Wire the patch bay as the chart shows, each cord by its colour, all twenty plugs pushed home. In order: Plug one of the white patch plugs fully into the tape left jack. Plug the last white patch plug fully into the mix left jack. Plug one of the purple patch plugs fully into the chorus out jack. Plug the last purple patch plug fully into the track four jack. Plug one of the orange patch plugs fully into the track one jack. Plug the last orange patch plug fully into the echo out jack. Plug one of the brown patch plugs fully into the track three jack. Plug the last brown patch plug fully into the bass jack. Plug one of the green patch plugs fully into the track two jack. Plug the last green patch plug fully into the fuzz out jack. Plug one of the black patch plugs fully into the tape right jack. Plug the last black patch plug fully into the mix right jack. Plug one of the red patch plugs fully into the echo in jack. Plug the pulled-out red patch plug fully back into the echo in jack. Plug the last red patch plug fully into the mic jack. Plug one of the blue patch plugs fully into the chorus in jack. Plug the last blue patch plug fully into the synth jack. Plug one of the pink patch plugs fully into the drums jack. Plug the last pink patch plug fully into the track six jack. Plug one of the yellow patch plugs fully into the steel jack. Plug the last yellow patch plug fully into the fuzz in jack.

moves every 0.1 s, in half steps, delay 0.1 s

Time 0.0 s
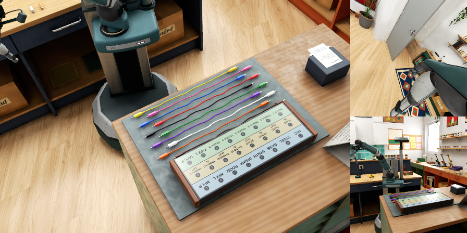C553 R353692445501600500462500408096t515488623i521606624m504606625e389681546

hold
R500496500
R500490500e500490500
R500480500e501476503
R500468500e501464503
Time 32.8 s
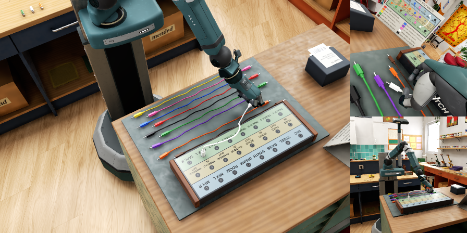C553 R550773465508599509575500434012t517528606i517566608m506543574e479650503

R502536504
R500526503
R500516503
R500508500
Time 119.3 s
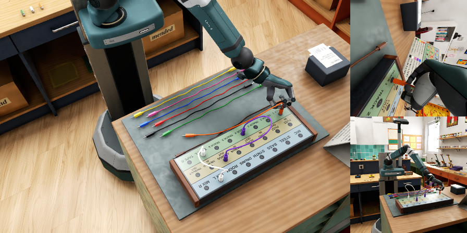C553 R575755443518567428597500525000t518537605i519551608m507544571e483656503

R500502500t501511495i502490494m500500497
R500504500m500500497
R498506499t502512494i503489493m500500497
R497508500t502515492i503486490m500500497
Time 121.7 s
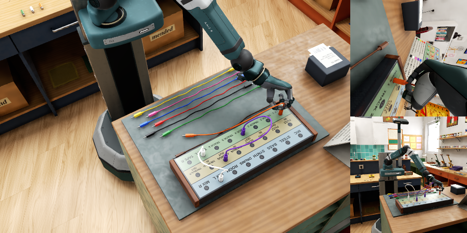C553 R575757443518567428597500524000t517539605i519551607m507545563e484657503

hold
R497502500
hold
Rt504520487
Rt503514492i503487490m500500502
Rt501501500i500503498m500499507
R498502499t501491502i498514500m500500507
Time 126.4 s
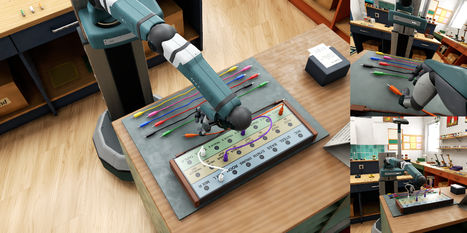C553 R499767436455589492483500598013t517527606i517566608m506544574e474698477

hold
R483522493500504500500
R466542486500506497500
R466548486500506497500
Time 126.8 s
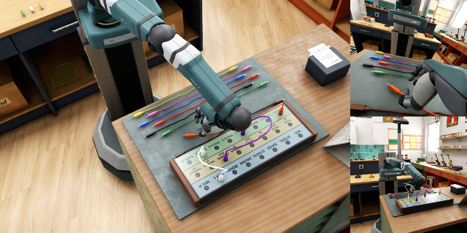C553 R496772435455589493485500599013t517527606i517566608m506544574e473699476

R480540493500504500500
R491532499
R497522500
R498514499
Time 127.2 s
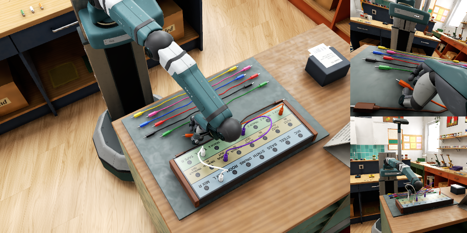C553 R493778434455589494487500599013t517527606i517566608m506544574e471704475

R500508500
hold
hold
Rt500501500
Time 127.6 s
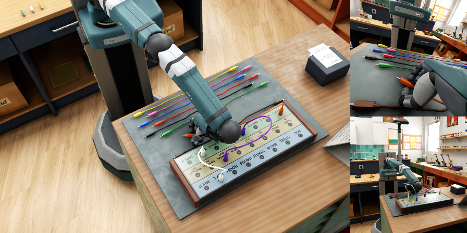C553 R493779434455589494487500599012t518528606i517566608m506544574e471705475

hold
Rt500505500i501495500
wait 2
Ri500495500
Ri500495500
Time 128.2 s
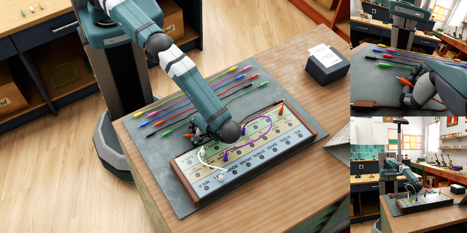C553 R493779434455589494487500599005t518532606i518560608m506544574e471705475

Rt499502500i500495500
Rt500499500i500499500
Rt500503498i500497498m500500499
Rt501507497i502493496m500500497
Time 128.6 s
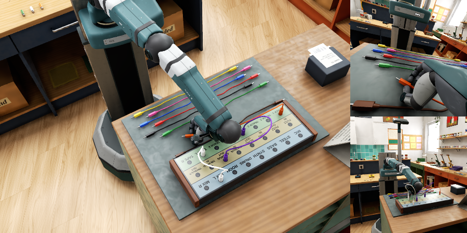C553 R493779434455589494487500599003t518533606i518558607m506544574e471705475

R500502500t501510495i502491494
Rt501507497i501493496m500500497
Rt500505498i500495498m500500497
Rt500503499i500496499m500500497
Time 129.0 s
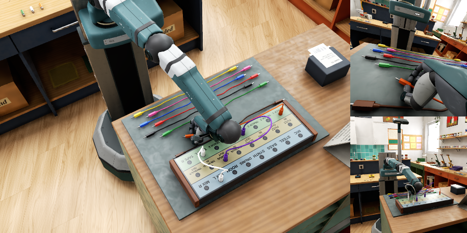C553 R493779434455589494487500599001t518534605i519557607m506544570e471705475

Rt500505498i501495498m500500497
Rt500506498i501494498m500500497
R500496500t500507497i501493497m500500497
R499490502t501508496i502492496m500500497
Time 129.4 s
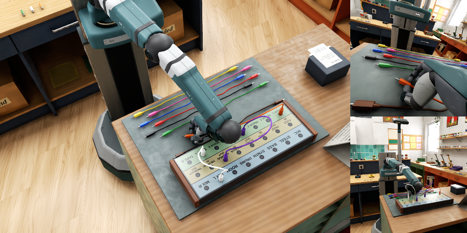C553 R493779434455589494487500599001t518534606i518557608m506544566e471705475

R499478502i502491495m500500497
R498472499t501505497i501495497m500501498
R498478499t501503498i500496498m500501498
Rm500501499
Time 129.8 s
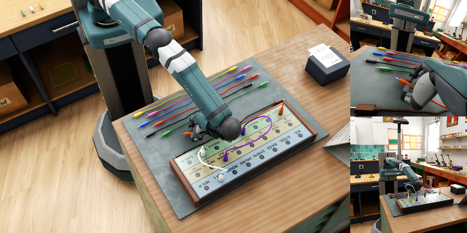C553 R493774434455589494487500599001t518535606i519557608m506545563e471699475

R500500500500500500500
R500500500t500503499
R500494500498500499500
R500468500492504497500
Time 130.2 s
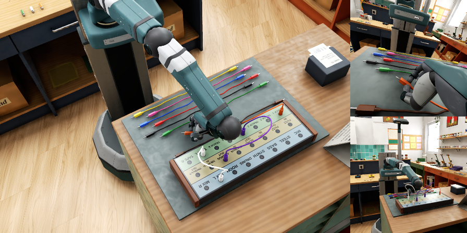C553 R493774434455589494487500599001t518534606i519557608m506545563e471698475

R499434502485506497500
R498402503479510495500t500504498
R499384504471514492500t500505498i501495497
R504382508457520484500t500506497i501494496
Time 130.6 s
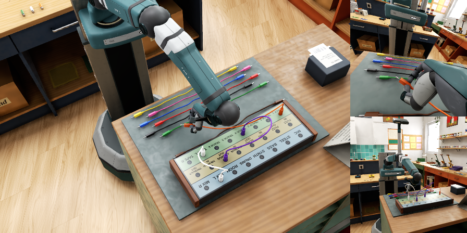C553 R494753434459589480496520598001t518535606i519557608m506545563e469670478

R507392515446528479500t501507497i502493496
R509418521442534471500t501508496i502492495
R513444524443536467500t501509495i502491495
R515466523444536461500
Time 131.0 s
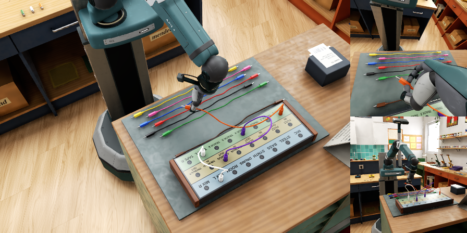C553 R496738438468584455523552582001t518535606i520557608m506545563e459638495

R517478522448536456500t501511495i501489495
R520486524451538451500
R524492525456538447500
R527496524460536442500
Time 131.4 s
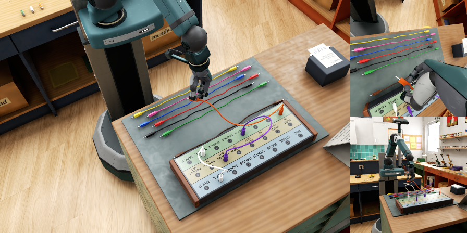C553 R501734441482572433567559545001t518535606i519556608m506545563e448623510

R531498522465532439500
R538500515470530435500
R549504503474526433500
R572508478477520435500
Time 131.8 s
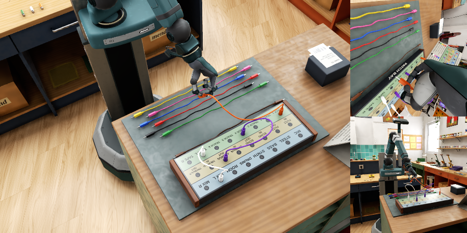C553 R508733443495563422593532520001t518535606i519556608m506545563e446620514

R593514451482516443500
R605520427489510460500
R607524414493504478500
R605532410495502489500
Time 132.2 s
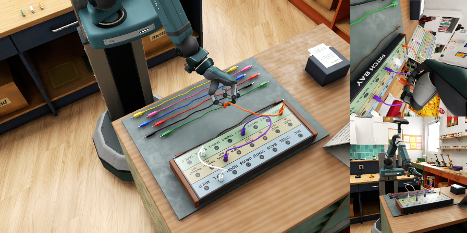C553 R529736429506555417599504510001t518535606i519556609m506545563e459632503

R598544410497502493500
R573560424499502494500
R546572442498502496500t501512494i502488493
R521566463
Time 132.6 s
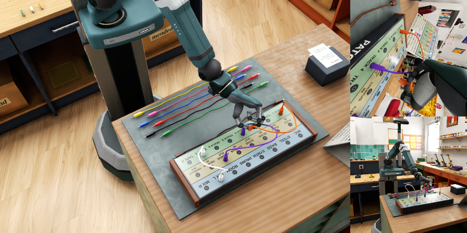C553 R544749412506554416600500507001t518535606i518556609m506545563e470649493

R509554477
R503532490500500500500t501510495i502490494
R501514496500500500500t500507497i501493496
R500504500t500506498i501494497
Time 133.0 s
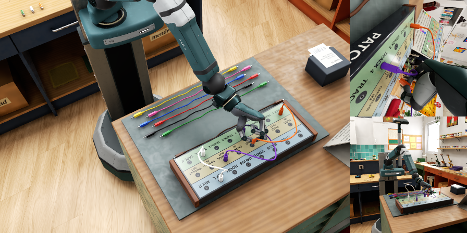C553 R545754410506554416600500507001t518534606i518556609m506545563e472655489

hold
hold
hold
hold
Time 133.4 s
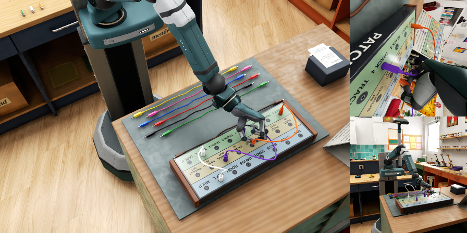C553 R545754410506554416600500507001t518535607i518556609m506545563e472656489

hold
R500508500
R502516501497500500500
R502516501
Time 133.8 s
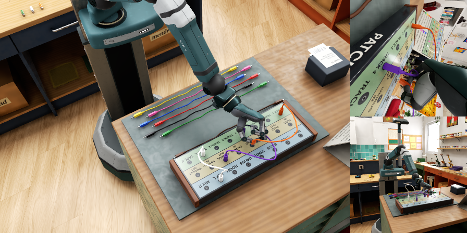C553 R545756410506553416600500508001t518535607i518556609m506545563e473657489

R500512500
R500508500500500500500
R499506502
hold
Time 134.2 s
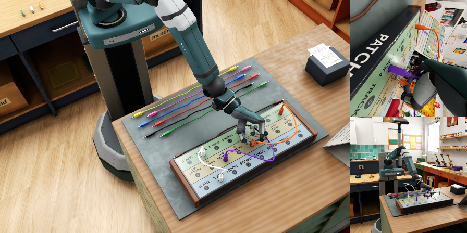C553 R545758410507553415600500508001t517535607i518556609m506545563e473658489

Rt501507497i502493496
Rt501506497
Ri501493496
R500502500t501508496i501492495
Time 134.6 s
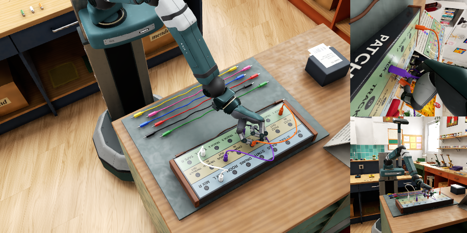C553 R545758410507553416600500508001t517535607i519556609m506545563e473658489

Rt501509495i501490494
R500502503504502501500t501511495
R499504504509502501500t502512494i503489493
R498504506512504501500i503488493
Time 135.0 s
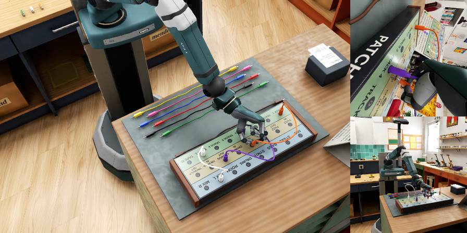C553 R545758410506556417600500507001t517535607i520557609m506545563e473658489

R500506507512504501500i501488492
R497508510513504502500
R496508512513504502500
R495508514513504502500
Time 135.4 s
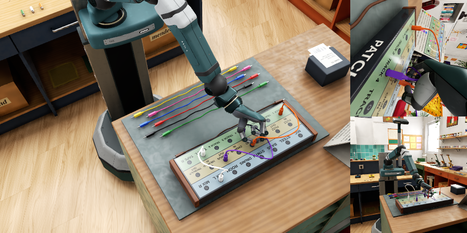C553 R546758412503562422600499504001t516535607i523557610m506545563e473657489

R495510514513504502500
R496510512
R497510505
R496510499
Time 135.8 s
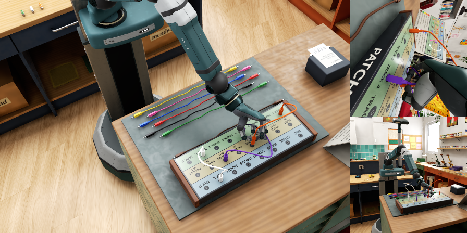C553 R546759414502566425600499502000t515536606i523557609m506545563e473656490

R495510497503502502500
R496510495513508499500
R496508495524514497500
R495508497527518497500
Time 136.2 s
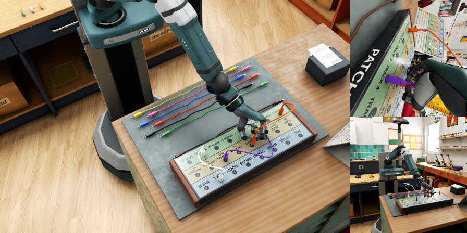C553 R545760413499572431600498497000t515536606i523557609m506545562e473656490

R495506497528518498500
R497506498528520498500
R498502499528520495500
R497500500527520497500
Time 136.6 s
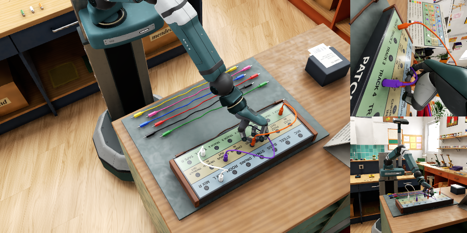C553 R545761413493586449598497481000t515536606i523557609m506545562e472657489

R499500502527522497500
R500500500527522497500
R498500499524522497500
R498500499516514499500
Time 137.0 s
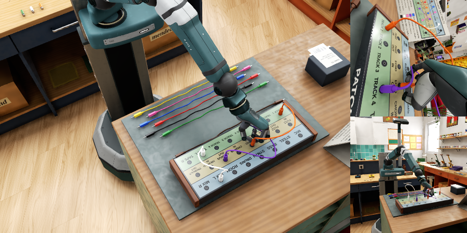C553 R545761413489593465594499467000t515536607i523556609m506545562e472658488

R499500502
hold
hold
hold
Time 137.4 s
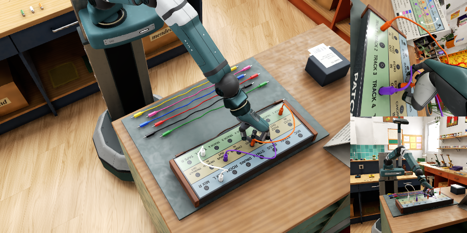C553 R545761413488594468594500465000t515536607i523556609m506545562e472658487

hold
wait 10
R499496502
R499494502t503509495i497490493m500500502
R500490503t503503498i496498497m500499506
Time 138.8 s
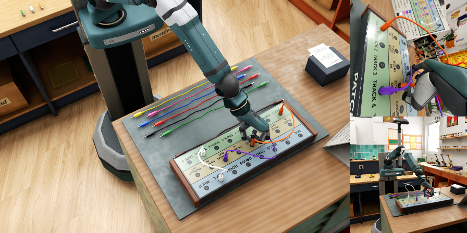C553 R545761413488594468594500465001t516535607i520557609m506545563e472658488

R500488503499498502500t502497501i496504498m500497508
R498488499490492500500t502495501i499505498m500500507
R498494499482484502500i499506499m500501508
R500498500476478503500t500497499i499503500m500502506
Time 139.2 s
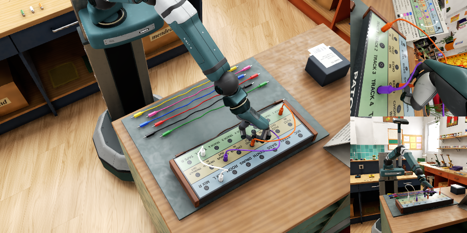C553 R545759413490590459596498473007t518531608i518563607m506544572e472656488

R500498500475478504500m500501506
R500496500475480504500t500500499m500500505
R500498500473480503500
R502498501472480505500m499500501
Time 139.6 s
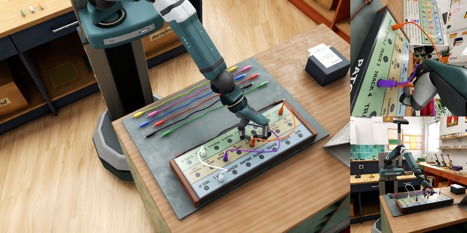C553 R545758412495580441599497488008t518531606i518563607m506544578e471655489

R500498500472480505500m499500501
R500498500472482505500m500500499
R498500499474484506500m500500498
R500494500485490504500m500500497
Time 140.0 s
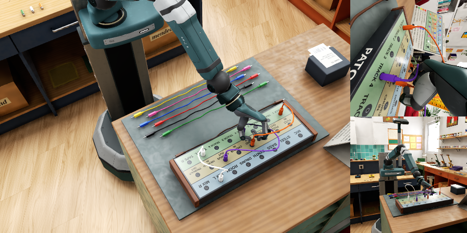C553 R545757412501568426600500501008t518531606i518563607m506544576e472655490

R500492500
R501492498
R501498498500500500500m500500499
hold
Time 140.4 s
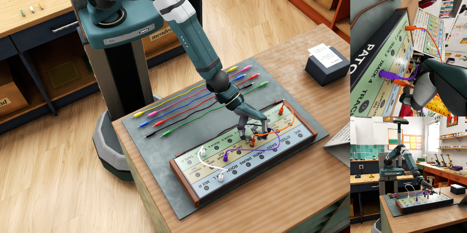C553 R545756412501567426600500501008t518531606i518563607m506544575e472654490

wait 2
R498500499t500505500i501496500
R500500497
R500500497i501495500
Ri500495500
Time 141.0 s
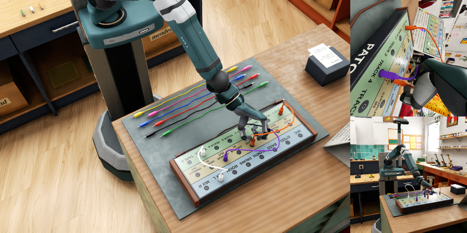C553 R545756411501567426600500501002t518535606i519560608m506544574e472655490

R498504499i500495500
Rt500501500i500495500
R499506502t500497500i501495500
R499506502t500499500i500499500
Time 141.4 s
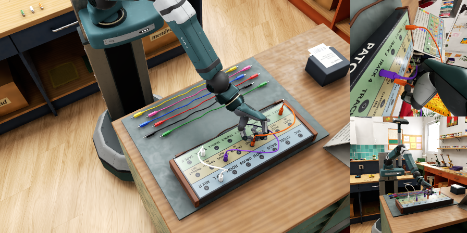C553 R545756411501567426600500501000t517536606i519555608m506543574e472655490

R500506500500500500500t501509495i502492495m500500499
R498506499t502518490i503485490m500500497
Rt503523485i504480485
Rm500500497
